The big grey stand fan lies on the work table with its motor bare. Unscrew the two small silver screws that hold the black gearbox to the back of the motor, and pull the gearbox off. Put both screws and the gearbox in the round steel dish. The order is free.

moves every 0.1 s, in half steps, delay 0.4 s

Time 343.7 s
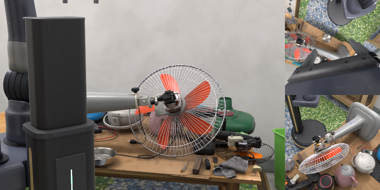C512 R442497615500600500419500442110e408467543

hold
R500504500
R500512500e500512500
R500524500e500528500
R500536500e500540502
R500546502e500542500
R500554502e498542496
R500548500e498540496
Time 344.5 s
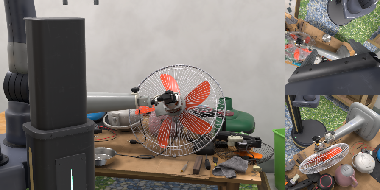C512 R442500615500600500419500441110e408470543

R500542500e500540498
R500538500e500540500
R500538500e500540500
R500540500e500540500
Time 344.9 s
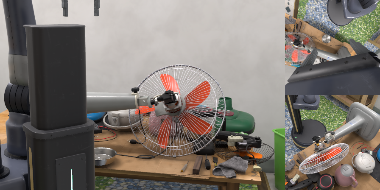C512 R442511615500600500419500441110e408479543

R500536500e500540500
R500536500e500540500
R500538500e500540500
R500542500e500542500
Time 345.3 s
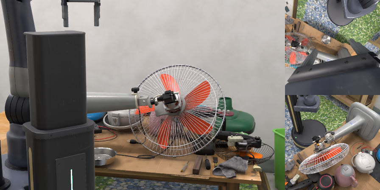C512 R442520615500600500419500441110e408487543

R500542500e500542500
R500540500e500540500
R500540500e500540500
R500534500e500540502
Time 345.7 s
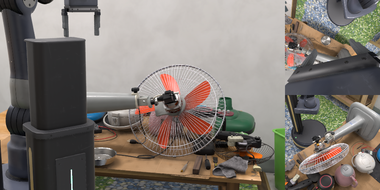C512 R442529615500600500419500441110e408496543

R500522500e502538504
R500512502
hold
hold
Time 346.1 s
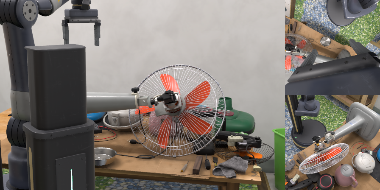C512 R442537615500600500419500441110e408505543

hold
hold
R514512502502512500500
R530524507506526500493
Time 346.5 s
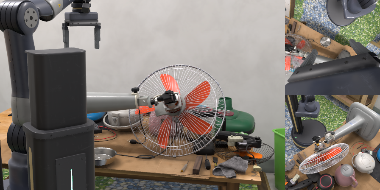C512 R442538615500600500419500441110e408508544

R548536512508542500500
R560544514510552500495
R568548514512556502500
R570550514514558504495
R566548514512558504500
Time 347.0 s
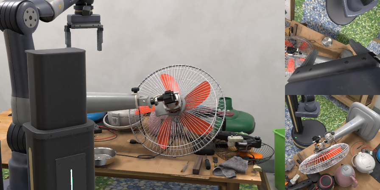C512 R447542616500600503412502453103e408508544

R566548514512558506496
R566548514512556506500
R568550514514558508496
R567548516514558510500
